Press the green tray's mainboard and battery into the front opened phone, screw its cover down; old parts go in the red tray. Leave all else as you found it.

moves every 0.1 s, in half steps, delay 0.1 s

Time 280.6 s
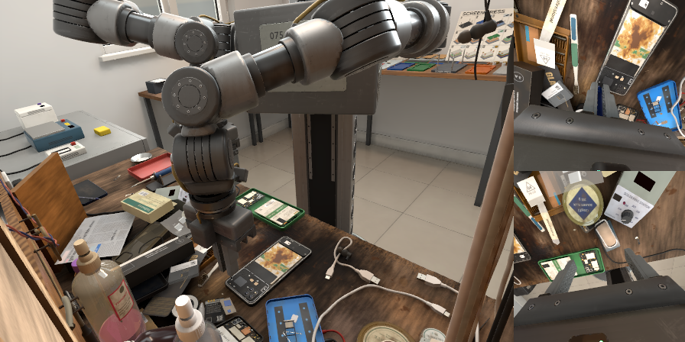C528 R471586409500600500432500573088e416493419 L477598347500600500579500438008e533512365

L500500500
L500496500500506500500
L500496500500546500500
L503496500500590500500
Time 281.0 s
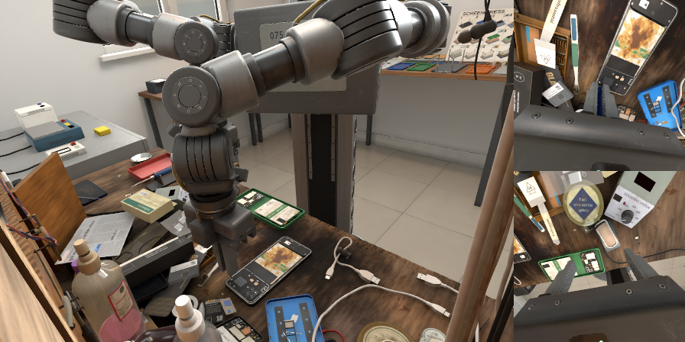C528 R471586409500600500432500573088e416493419 L477598347500600500576500435008e533511365

L501498501500612500500
L500498500500618500500
L500500500500618500500
L500500500500618500500
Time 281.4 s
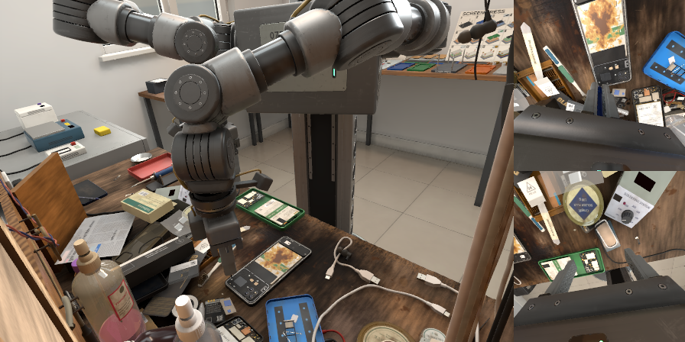C528 R471586409500600500432500573088e416493419 L477597347500600500507500400008e533506367

L500500500500618500500e496490504
L500498500500618500500e500498500
L500500500500618500500e501502499
L500502500500618500500e500500500
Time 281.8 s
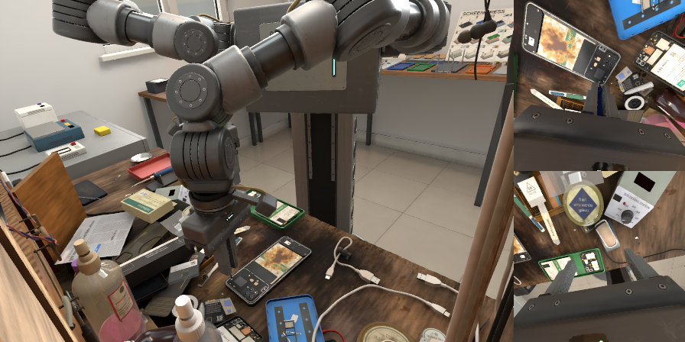C528 R471586409500600500432500573088e416493419 L477597347500600500430500428008e532505367

L500500500500620500500e500500500
L500498500500620500500e500500500
L500500500500618500500e500500500
L500500500500618500500e504496498
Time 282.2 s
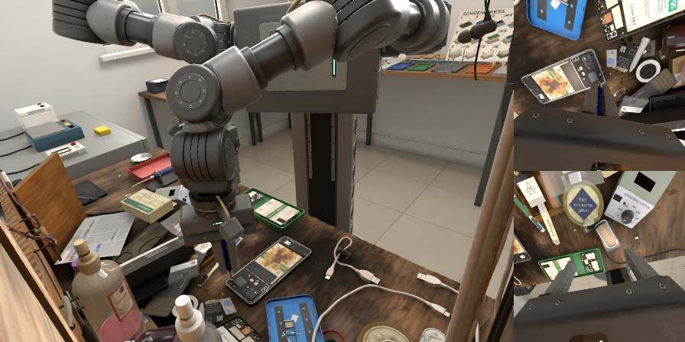C528 R471586409500600500432500573088e416492419 L477597347501600500400501505008e532505367

L501500501500618500500e504494498
L500498500500618500500e506498497
L500498500500620500500e501500499
L500502500500618500500e501502499
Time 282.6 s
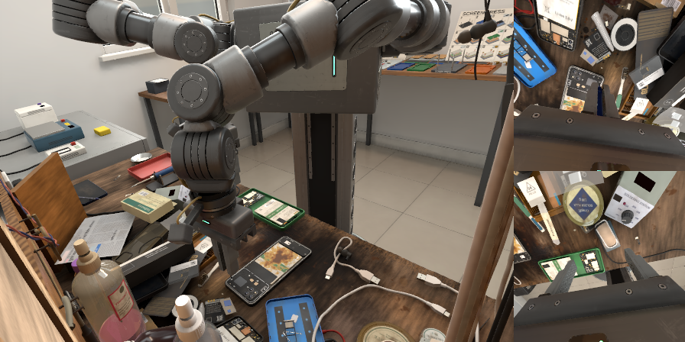C528 R471586409500600500432500573088e416492419 L477597347500600500429500571008e533504367

L500502500500618500500e500500500
L500500500500618500500e500500500
L500498500500618500500e500498500
L501498501500618500500e501500499
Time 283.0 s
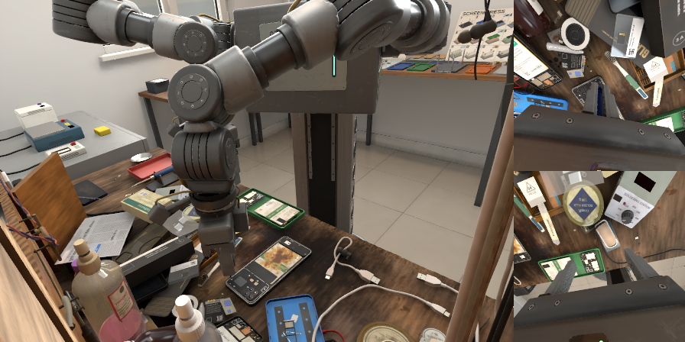C528 R471586409500600500432500573088e416492419 L477598347500600499506501600008e533504367

L501500501500618500500e501500499
L500502500500612500500
L500502500500572500500
L500504500
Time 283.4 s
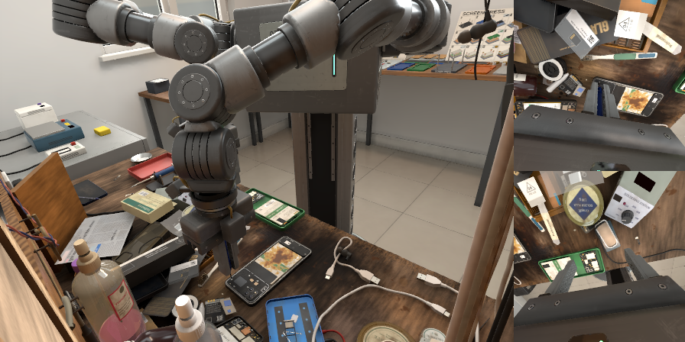C528 R471586409500600500432500573088e416492419 L477598347500600500577500564008e533503367

hold
L500502500
L500502500500500500500
hold
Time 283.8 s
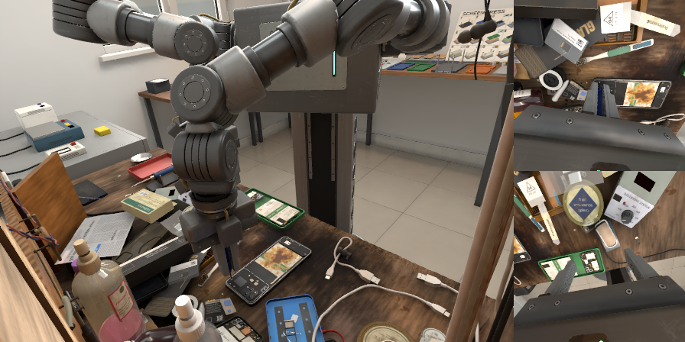C528 R471586409500600500432500573088e416492419 L477598347500600500585500553008e532503367

L500502500
L500502500500492500500
L500504500500484500500
L500506500500478500500
L500506500500470500500
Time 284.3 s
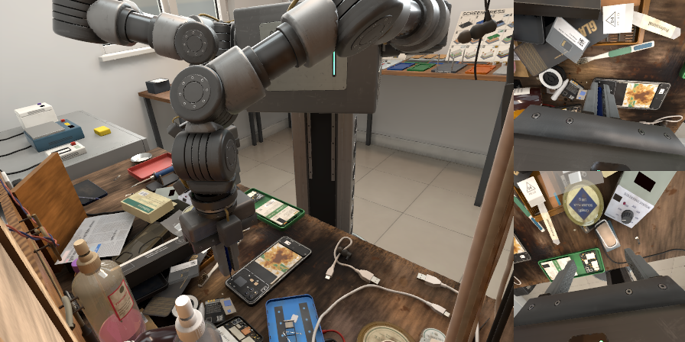C528 R471586409500600500432500573088e416492419 L477598347500600500581500559008e533503367

L500506500501436501500
L500506500501398501500
L500506500500376500500
L500506500500372500500
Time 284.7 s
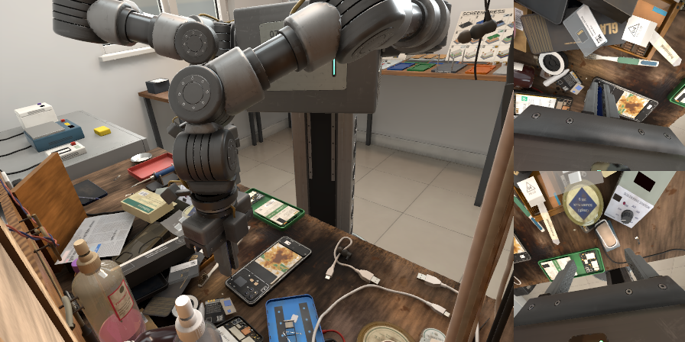C528 R471586409500600500432500573088e416492419 L477598347499600500551501586008e533506366

L500506500500374500500
L500506500501374501500e503518497
L500506500500374500500e500504500
L500506500500372500500e500502500
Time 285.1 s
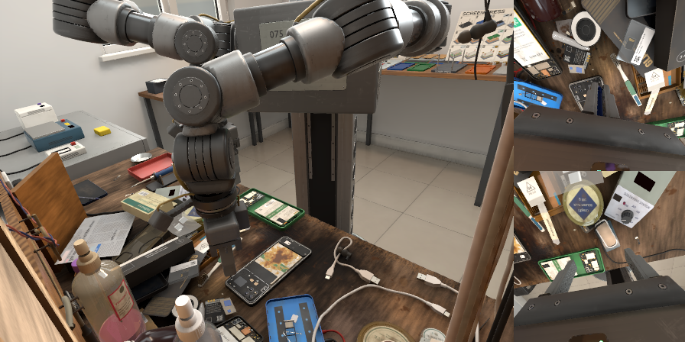C528 R471586409500600500432500573088e416493419 L477598347500600499465500594008e534511365

L500506500500372500500e494504503
L500506500500372500500e494506503
L500506500500372500500e497504500
L500506500500374500500e500500500
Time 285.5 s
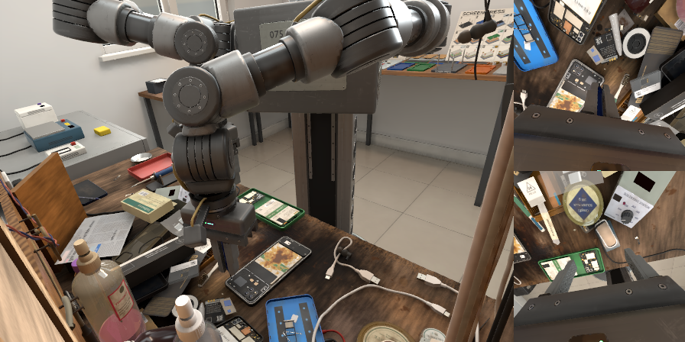C528 R471586409500600500432500573088e416492419 L477598347500600499405500531008e533511365

L501506499500374500500e499504501
L501506499500374500500e499504501
L501506499500374500500e500504500
L501506499500374500500e499502501
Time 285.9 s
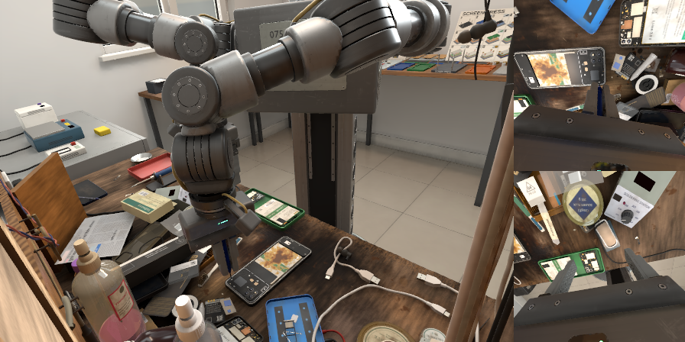C528 R471586409500600500432500573088e416493419 L477598347500600499423500437008e533511366

L501506499500374500500e500502500
L501506499501374499500e499506499
L501506499503374500500e500502500
L500506500500372500500
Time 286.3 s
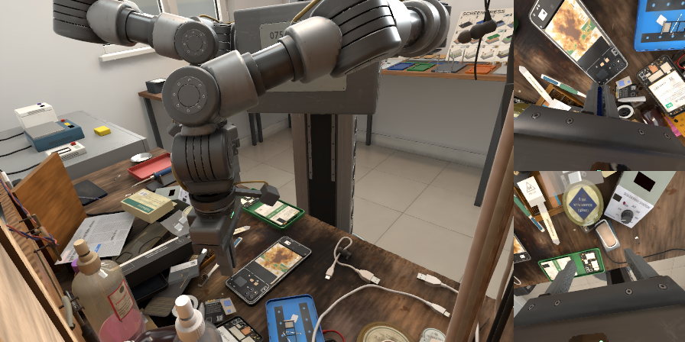C528 R471586409500600500432500573088e416493419 L477598347500600500489500401008e533511366

L501506501500374500500e503506497
L501506501500380500500e503502497
L501506501501422501500
L501506501500470500500
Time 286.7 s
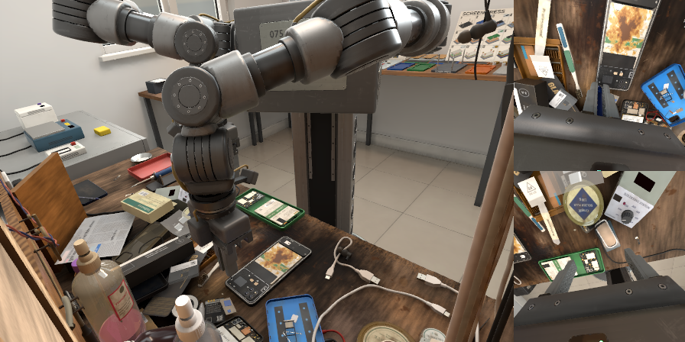C528 R471586409500600500432500573088e416492419 L477598347500600500570500428008e533511365

L500506500501494499500
hold
hold
L501502501
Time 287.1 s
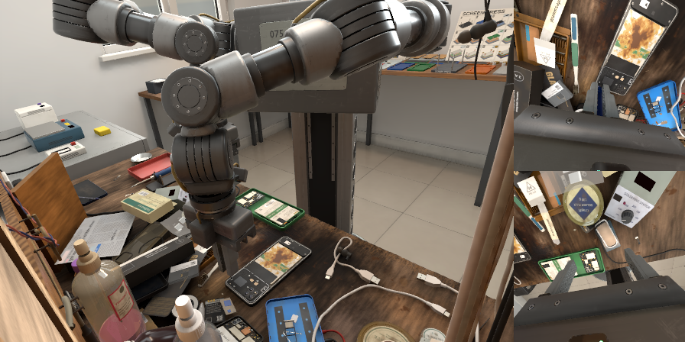C528 R471586409500600500432500573088e416492419 L477598347500600500579500439008e533512366

L501498501501508501500
L500498500501546501500
L501498499500590500500e497474506
L500498500500614500500
